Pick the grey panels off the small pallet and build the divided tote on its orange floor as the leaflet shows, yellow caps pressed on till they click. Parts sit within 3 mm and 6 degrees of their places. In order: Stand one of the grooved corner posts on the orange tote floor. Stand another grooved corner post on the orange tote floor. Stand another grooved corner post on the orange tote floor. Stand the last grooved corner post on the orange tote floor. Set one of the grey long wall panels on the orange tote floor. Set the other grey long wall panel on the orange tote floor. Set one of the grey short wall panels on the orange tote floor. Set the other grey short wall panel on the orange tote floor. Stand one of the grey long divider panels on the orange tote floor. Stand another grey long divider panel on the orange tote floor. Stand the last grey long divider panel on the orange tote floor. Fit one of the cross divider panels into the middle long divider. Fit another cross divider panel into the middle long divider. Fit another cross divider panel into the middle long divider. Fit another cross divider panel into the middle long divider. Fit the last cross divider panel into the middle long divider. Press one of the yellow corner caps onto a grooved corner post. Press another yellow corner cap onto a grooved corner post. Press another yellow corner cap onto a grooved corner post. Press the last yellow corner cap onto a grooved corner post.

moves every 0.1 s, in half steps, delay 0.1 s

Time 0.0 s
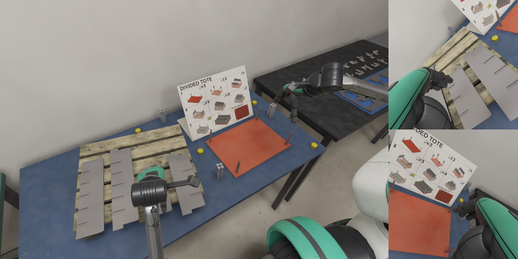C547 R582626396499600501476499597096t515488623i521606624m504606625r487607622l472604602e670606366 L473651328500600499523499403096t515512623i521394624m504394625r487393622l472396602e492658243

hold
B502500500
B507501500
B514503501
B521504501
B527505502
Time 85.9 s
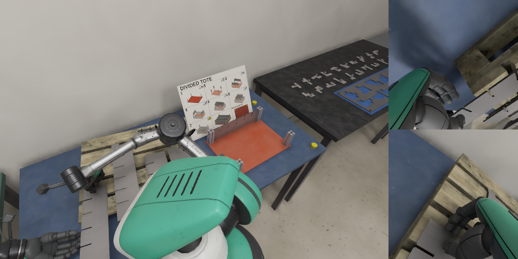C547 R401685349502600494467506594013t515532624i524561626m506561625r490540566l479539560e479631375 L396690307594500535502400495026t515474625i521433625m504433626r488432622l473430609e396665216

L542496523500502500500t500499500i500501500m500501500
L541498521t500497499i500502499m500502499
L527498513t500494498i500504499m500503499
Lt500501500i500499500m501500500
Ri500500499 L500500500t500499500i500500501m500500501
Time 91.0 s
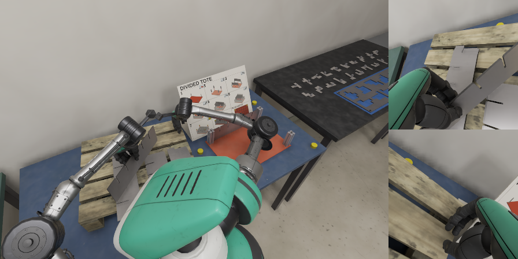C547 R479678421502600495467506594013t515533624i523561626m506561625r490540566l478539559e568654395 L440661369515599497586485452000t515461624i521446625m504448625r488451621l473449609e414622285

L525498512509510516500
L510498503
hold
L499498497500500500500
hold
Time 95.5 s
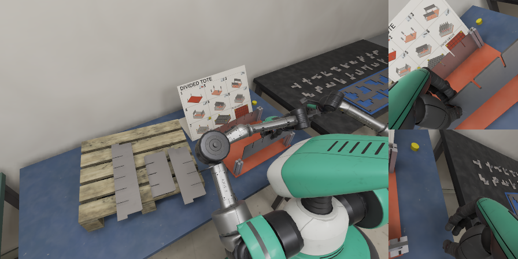C547 R636678433499600494518506598013t515533624i523561626m506561625r490540566l478539559e700654366 L582671405502600499539499408000t515461624i521446625m504448624r487451622l473449609e512624349

L500498500503500504500
L498500499504500505500
hold
hold
L500496500
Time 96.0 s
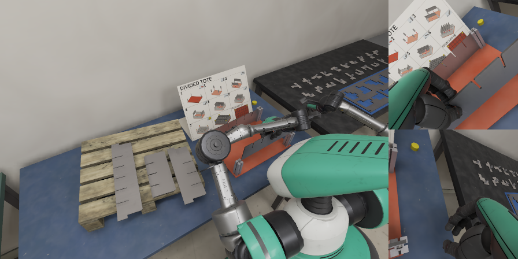C547 R636679433499600494518506598013t515533624i523561626m506561625r490540566l478539559e700654366 L581671405500600501540501408000t515461624i521446625m504448624r487451622l473449609e513624348

hold
hold
L501498498
L501500498499502497500
hold
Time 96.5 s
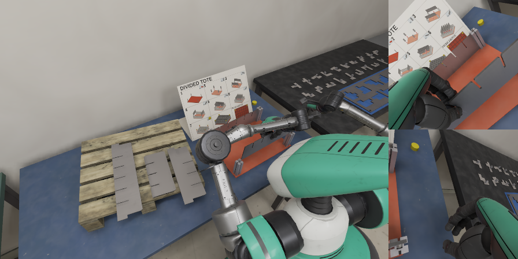C547 R636679433499600494518506598013t515533624i523561626m506561625r490540566l478539559e700654366 L581671405500600501540501408000t515461624i521446625m504448624r487451622l473449609e513624348

hold
hold
L500504500
L498510499
L498514499
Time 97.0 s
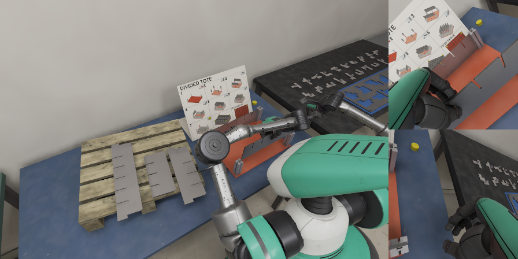C547 R636678433499600494518506598013t515533624i523561626m506561625r490540566l478539559e700654366 L581671405501600501539500408000t515461624i521446625m504448624r487451622l473449609e512624349

L498514499
L500508500
hold
hold
hold
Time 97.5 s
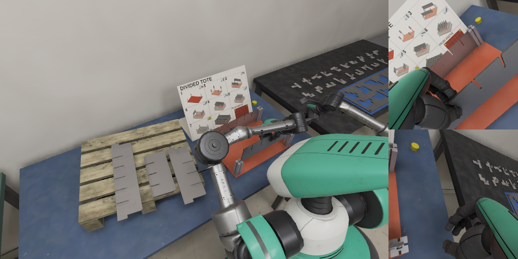C547 R636679433499600494518506598013t515533624i523561626m506561625r490540566l478539559e700654366 L581675405501600501539500408000t515461624i521446625m504448624r487451622l473449609e512626349

hold
hold
hold
L503498499
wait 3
L498506499
L498514499e500500500
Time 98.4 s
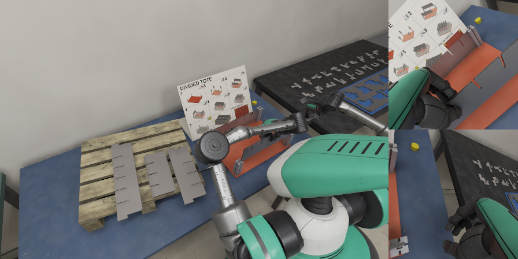C547 R636679433499600494518506598013t515533624i523561626m506561625r490540566l478539559e700654366 L582675405501600501539500408000t515461624i521446625m504448624r487451622l473449609e512626349

L500520500e500500500
L501518498
L501518498
L500518500
L500520500498500499500
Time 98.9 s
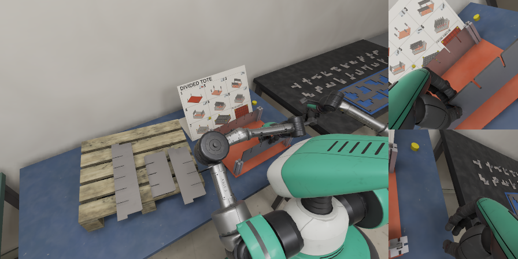C547 R636678433499600494518506598013t515533624i523561626m506561625r490540566l478539559e700654366 L581680405501600501539500408000t515461624i521446625m504448624r487451622l473449609e512626350

L501518498r501502499
L501518498
L501518498
L499520497
L498522499
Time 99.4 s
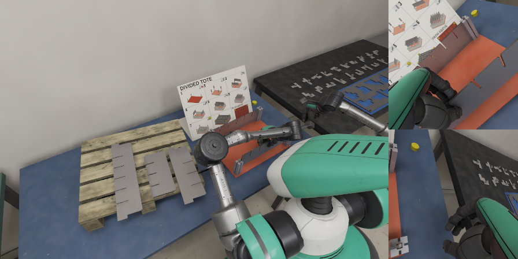C547 R636678433499600494518506598013t515533624i523561626m506561625r490540566l478539559e700654366 L581685405501600500539500408000t515461624i521446625m504448624r488451621l473449609e512629351

L500532500
L501542498
L501538498
L500526500e501506503
L500510500e503496499
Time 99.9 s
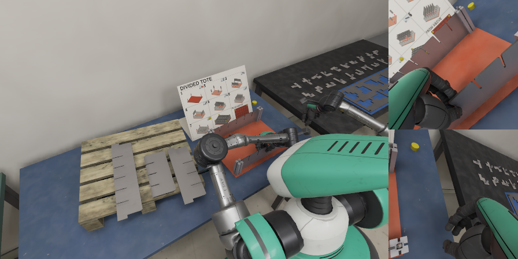C547 R636679433499600494518506598013t515533624i523561626m506561625r490540566l478539559e700654366 L581695406501600500539499408000t515461624i521446625m504448624r488451621l473449609e512633353

Le503496499
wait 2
L501500498t500493498i500504499m500502499
Lt500498500i500501500m500501500r500501500
Lt500501500i500499500m500499500r500499500l500499500
L500502500t500501500i500499500m500499500r500498500l500498500
Lt500502500i500498500m500498500r500498500l500497500
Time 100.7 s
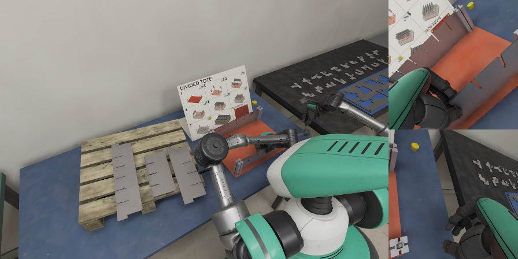C547 R636678433499600494518506598013t515533624i523561626m506561625r490540566l478539559e700654366 L581695406501600500539500408000t515462625i521445625m504448624r488451622l473449609e512632353

L500500500t500502500i500498500m500497500r500497500l500497500
Lt500503500i500497500m500497500r500497500l500497500
Li500498500m500496501r500493500l500494500
Lr500493500l500494500
Lm500497501l500494500
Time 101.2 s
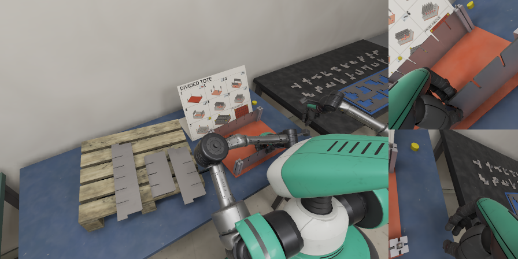C547 R636678433499600494518506598013t515533624i523561626m506561625r490540566l478539559e700654366 L581696406501600500539500408008t515465625i521442625m504443625r488446621l473444609e512633353

L500494500t500502500i500498500m500497500r500496500l500496500
L500470500t500504500i500496500m500495500r500495500l500495500
L500442500
L499428497
L499426497
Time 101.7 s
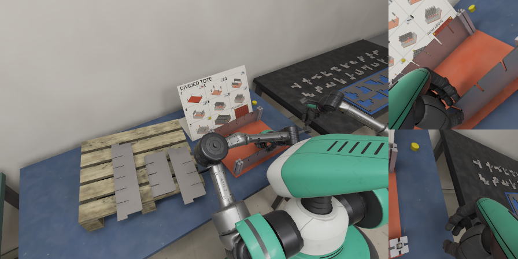C547 R636679433499600494518506598013t515533624i523561626m506561625r490540566l478539559e700654366 L581690406501600500539500408016t515469625i521438625m504437625r488437621l473435609e512631352

L500426500e503470486
L500432500e507472488
L500456500e503480490
Le502492497
hold
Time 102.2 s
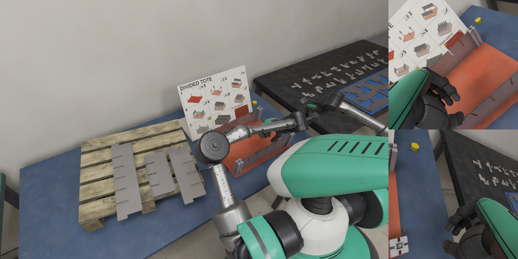C547 R636678433499600494518506598013t515533624i523561626m506561625r490540566l478539559e700654366 L581673405502600500539500408018t515469625i521437625m504437625r488436621l473434609e512624349

L500500500
hold
B500502508
B499504521
B498507536
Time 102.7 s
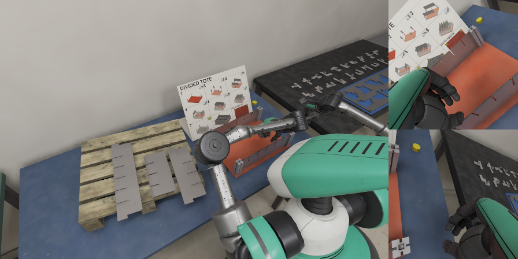C547 R633679433499600494517506598013t515533624i523561626m506561625r490540566l478539559e699654367 L580673405501600500540499408018t515469625i521437625m504437625r488436621l473434609e512624348

B497510550
B497513562
B497514570
B496515574
B496515576
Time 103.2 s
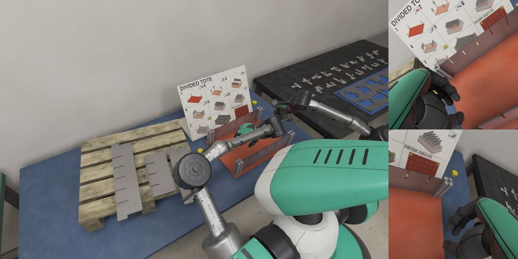C547 R597678434501600494497506600013t515533624i523561626m506561625r490540566l478539559e678654381 L550673395502600500558499418018t515469625i521437625m504437625r488436621l473434609e497624328

B496515573
B497513567
B497512558
B498509546
B498506531
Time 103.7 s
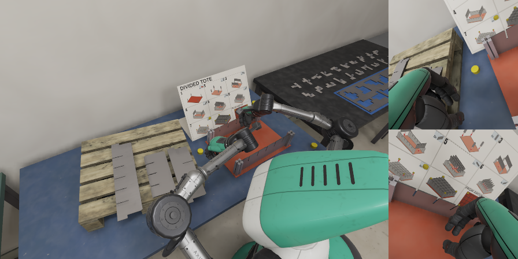C547 R557678426502600495473506596013t515533624i523561626m506561625r490540566l478539559e646654394 L520673377502600501575499434018t515469625i521437625m504437625r488436621l473434609e484624298

B499503516
hold
hold
hold
hold
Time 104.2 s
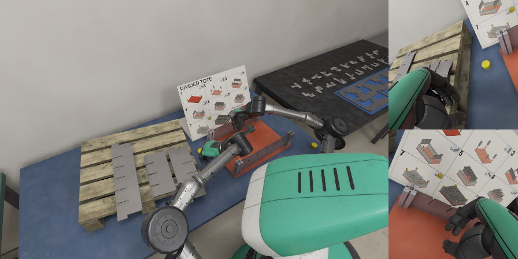C547 R550679423502600495469506595013t515533624i523561626m506561625r490540566l478539559e638654396 L516673373501600501578499438018t515469625i521437625m504437625r488436621l473434609e482624290

hold
hold
R457496483 L477498483499492486500t500501500i500499500m500499500r500499500l500499500
R414490466 L456498464497486473500t500505500i500495500m500495500r500495500l500495500
R389488457 L440498455497482464500r500496500
R389488457 L441500454497482464500
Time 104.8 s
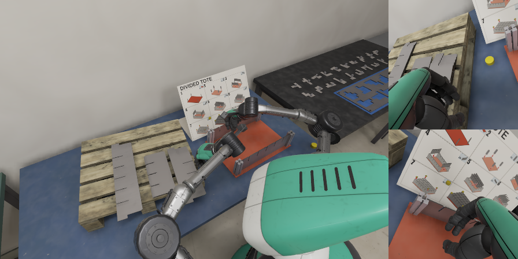C547 R539677419502600495469506595013t515533624i523561626m506561625r490540566l478539559e631650399 L511673369513599500581489443023t515472625i521434625m504434625r488433621l473431609e477626286

R393488457e396452518 L445498456496482466500e453528435
R395488458e395454508 L447498455496482466500e459526438
R395488458 L447496455496482466500e464530437
R392490456500498500500 L446498454496482466500e469530437
R391488458 L445500456496482466500
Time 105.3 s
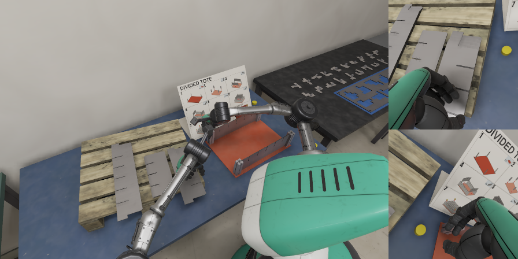C547 R511675408503600494469506595013t515533624i523561626m506561625r490540566l478539559e604638403 L498672357544590503582462457027t515474625i521432625m504432625r488432622l473430609e465634270

R393488459 L446500457496482466500
R395488458 L447500455496482466500
R395488458501498503500 L447500455496482466500
R393488459 L446500454497482464500
R393490459 L446502454497484464500
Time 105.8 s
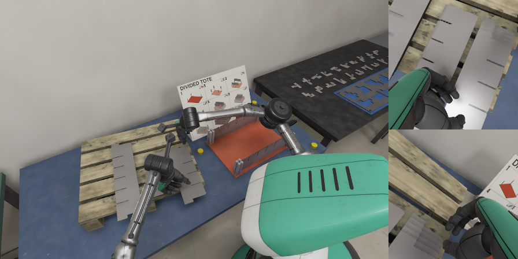C547 R483672398503600494468507594013t515533624i523561626m506561625r490540566l478539559e576633397 L485672346568572510572437471027t515474625i521432625m504432625r488432622l473430609e459643254

R394490460 L447502455496484466500e497524448
R402492462 L447500455496482466500e499518452
R421504470 L450500454496482466500
R441522479 L448504453496482466500
R465534490 L449500456496482466500
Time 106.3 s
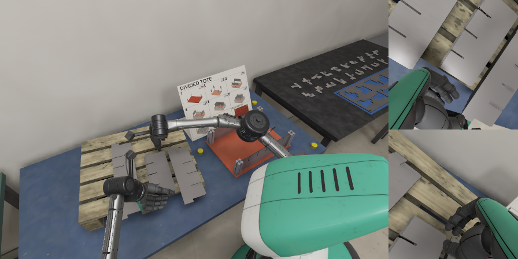C547 R459672388503600494468507594013t515533624i523561626m506561625r490540566l478539559e551634381 L472672334585548521552416482027t515474625i521432625m504432625r488432622l473430609e458650240

R482544495 L454502456495484468500
R494532499 L472500473498490478500
hold
hold
L502500501
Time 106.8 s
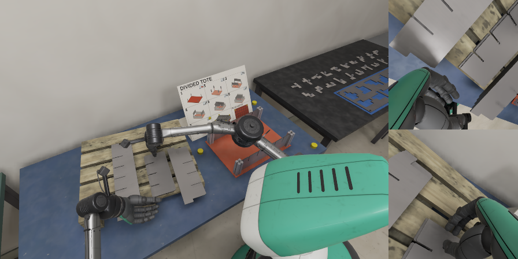C547 R455679387502600494468506594013t515533624i523561626m506561625r490540566l478539559e547637378 L464671327590532529536408488027t515474625i521432625m504432625r488432622l473430609e459654233

hold
hold
L501500498
L501500498
hold
L500500500
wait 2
R497520514 L490504485498494487500
R492538527500498500500 L480510471497486476500
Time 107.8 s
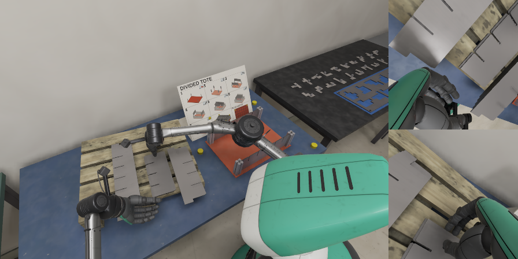C547 R455679387502600494468506594013t515533624i523561626m506561625r490540566l478539559e547637378 L464672327590532529537408488027t515474625i521432625m504432625r488432622l473430609e459654233

R492538523 L475516466497484469500
R497518505 L478518470499484470500
R504506489 L482522474498486471500
R508506477 L484528480497488476500
R514504462 L490536490497490480500e505510487
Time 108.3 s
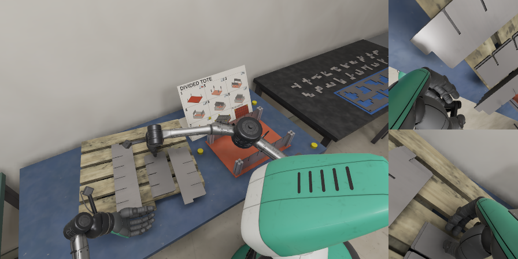C547 R454684391502600494467506594012t515535624i523561626m506561625r490540566l478539559e547640379 L459675320591511540515401493027t515474625i521432625m504432625r488432622l473430609e460659226

R517504448t500496501 L494544499498492483500
R520504440t500495501 L501552510499494490500
R521504441t500495501 L508558518498498495500
R521504441t500494501 L507540516
R521504441t500494501i500499499 L503516506500500500500
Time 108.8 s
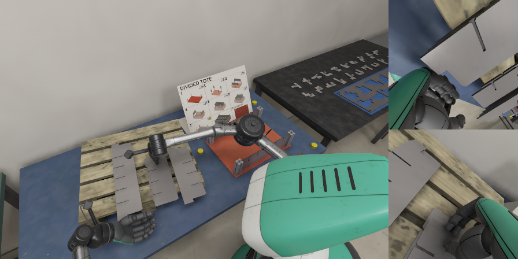C547 R458684379502600495467506594011t515535624i524562626m506561625r490540566l478539559e549638380 L458687321589500545503400495027t515474625i521432625m504432625r488432622l473430609e461663226

R521504438t500494502
R521504436499500497500m500500501
R523506437t500500501i500499500m500499500r500500499
R522506439t500499500i500500501m499500500
R521506441498500499500t499499500m500500499
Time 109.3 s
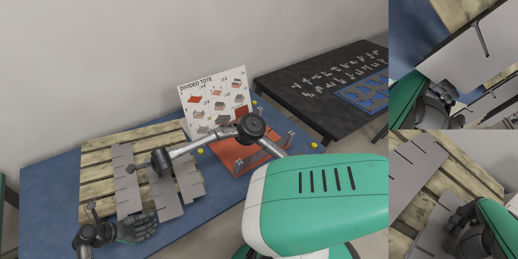C547 R463684364502600494467506594013t516533624i524560625m506561626r490540566l478539559e549636379 L458689321589500545503400495027t515474625i521432625m504432625r488432622l473430609e461664226

R520508443i500501500
R513508459m500499500r500500501
Rm500499500
hold
hold
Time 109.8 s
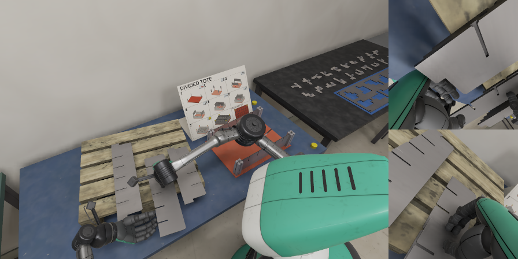C547 R467684354502600494467506594014t515533624i523561625m506562625r490540566l478539559e547635378 L458689321589500545503400495027t515474625i521432625m504432625r488432622l473430609e460664226

Rm500498500 L517498507500494500500t500496500i500503500m500503500r500503500l500503500
L535498515500488500500t500496499i500501500m500501500r500504500l500504500
Ri501501501 L545500518500484500500t501491498i499503499m500502499
L541500516500486500500t500499500i500501500m499500500
L526500510500492500500t500497500i500502500m500501500
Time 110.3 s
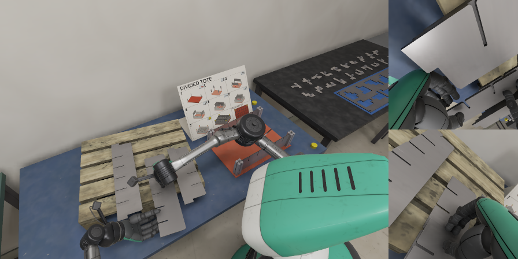C547 R467684354502600494467507594014t515533624i524561625m506562625r490540566l478539559e547635377 L464689324586500552503400496020t515469624i521435625m504434625r488435622l473433609e462664222

Rm500498500 Lt500495499i500504500m500502500
Lt500502500i500501500m500502500
Lt499500500i500501500m500501500r500504500l499505500
Ri500502500 L500498500t500496499i500502499m500501499r500505500
Lt500498501i500504500m500504500l500504500
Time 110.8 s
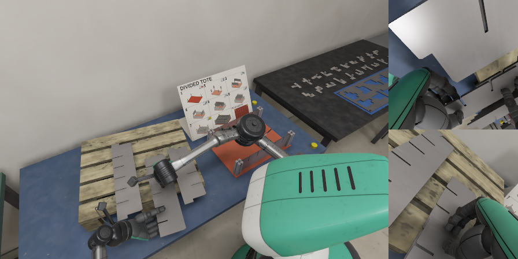C547 R467684354502600494467507594014t515532624i524560625m506561626r490540566l478539559e547635377 L467689326584501555503400496016t515468624i521437625m504436625r488437622l473435609e462664221

Lt500499501r500505500l500506500
Lt500499501i500503501m500504501r500505500
Lt500496500i500504500m500504500r500505500l500506500
Ri500499500 Lt500496500i500505500m500505500r500505500l500505500
Lt500496500i500505500m500505500r500504500
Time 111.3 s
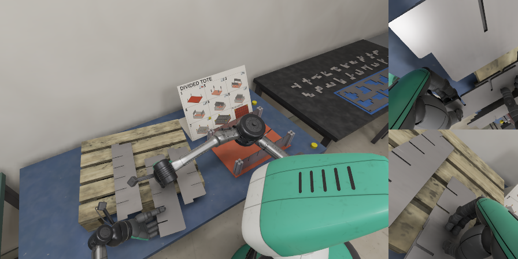C547 R467684354502600494467507594015t515532624i524562625m506561625r490540566l478539559e547635377 L467689326584501554503400496007t515463624i521443625m504441625r488445622l472444609e462664221

Lt500501500i500505500m500505500
Li500504500m500505500r500501500
Rm500498499 Lt500495499i500502499m500500499l500502500
L500500500t501490497i499504498m500500499r500502499
Rt500501500 Lt501488496i499505497
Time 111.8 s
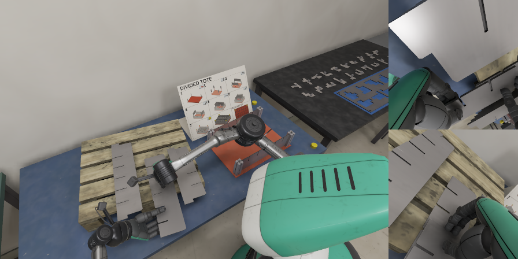C547 R467684354502600493467507594014t515532624i524561625m506561625r490540566l478539559e547635377 L467689326584501554503400496001t515463625i521447626m504447625r487448622l472448609e462664221

hold
Lt501490497i500506498m500502500l500501500
Lm500502499
hold
R501500498t500498500i499502500m500501500
R499466502t500497500i499503500m500502500
R498426508t500499500i499500500m500499500 L498496499
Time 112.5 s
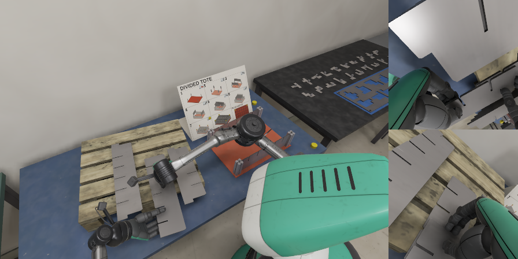C547 R467684354503600493467507594016t515532624i523562625m506562625r490540566l478539559e547635377 L467689326584500554503400496000t515461624i521447626m504447624r487449622l472449610e462664221

R503408520t500502500i500498500 L497474498
R509422533i501498500m500499500 L494450499
R522456556 L493440505500498504500
R533488577 L493444512498496508500e495476509
R542512594e559504558 L496454523495496518500
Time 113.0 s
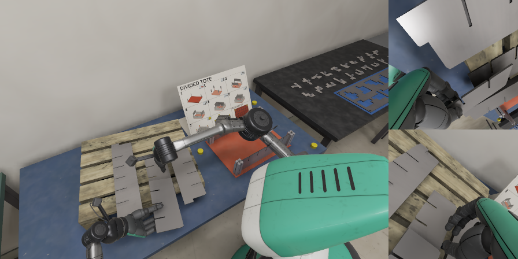C547 R469667363502600494467507594014t515533624i524561625m506561625r490540566l478539559e552629378 L466680326583502555505400496000t515461624i521446626m504447624r487449621l472450610e462662221

R544518598 L498460533494494527500
R544516598 L501464539494492531500
R544518598 L504470543493490533500
R544518598503500499500 L505472544492490535500
R546520599 L504472543490490535500
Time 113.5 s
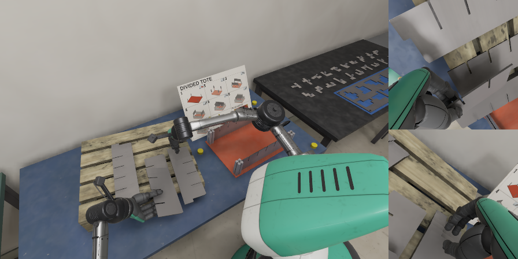C547 R480671388502600494467507594014t515533624i524561625m506561625r490540566l478539559e567631392 L465671336576525560529404503000t515461624i521446626m504447624r487449621l472450610e460655228

R546520599 L505472541490490535500
R544518598 L507474541490490535500
R544518598502500501500 L508476539490490535500
R544518598 L509478537488490534500
R544520598 L511478534488490534500t499490497i499507497
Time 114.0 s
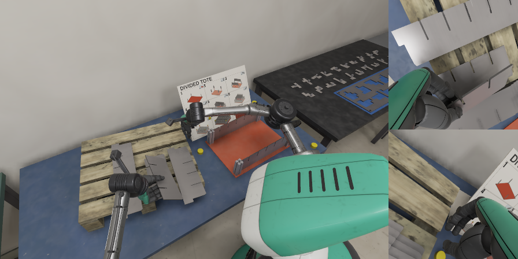C547 R492676413502600495467506594014t515533624i524561625m506561625r490540566l478539559e583637401 L466666346559553561557419516000t515461624i521446626m504447624r487449621l472450610e459646239

R543518592 L512480532486490533500
R527510558502500501500 L513482530486490533500
R511502522 L514486528486490533500e518452551
Re503494499 L516488525486490533500
L517488523484490532500
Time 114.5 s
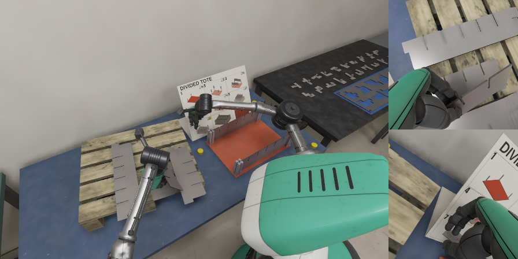C547 R499679429502600495467505594014t515533624i524561625m506561625r490540566l478539559e592641404 L468662354534575557575442531000t515461625i521446626m504447624r487449621l472450609e461635253

L520490522483492531500
L520494522483492531500
L519494520483490531500
L520494518483490531500
L521496516483490531500
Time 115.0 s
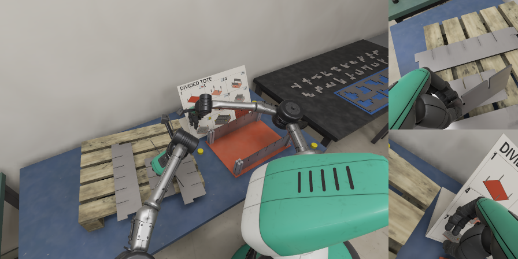C547 R499679428502600496467505594014t515533624i524561625m506561625r490540566l478539559e592640403 L471661359507589545585471544000t515461625i521446626m504447624r487449621l472450609e469625267

L523498517481490531500e550464558
L523502517479490530500e559460555
L520500513482492529500e556470552
L512500507489494519500e534486533
hold
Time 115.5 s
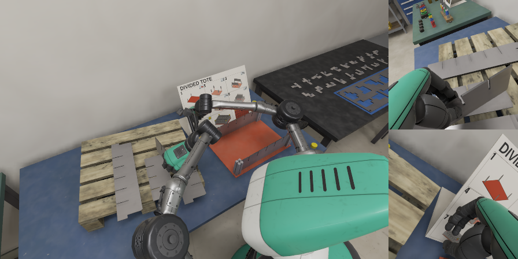C547 R499679428502600496467505594014t515533624i524561625m506561625r490540566l478539559e592640403 L476661363480594529585502553000t515461625i521446626m504447624r487449621l472450609e482616282

L500496500499500502500
L501498498
hold
hold
B498495499
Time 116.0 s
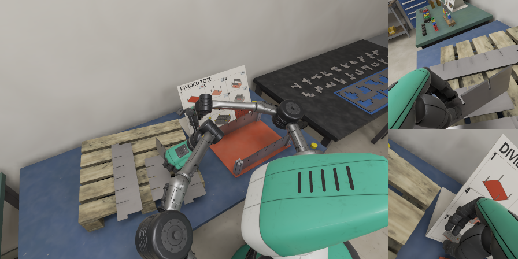C547 R499679428502600496467505594014t515533624i524561625m506561625r490540566l478539559e592640403 L476661363478593528584503554000t515461625i521446626m504447624r487449621l472450609e483616284

B495486496
B492475492
B489466488
R507500504 B486458486
B484453485
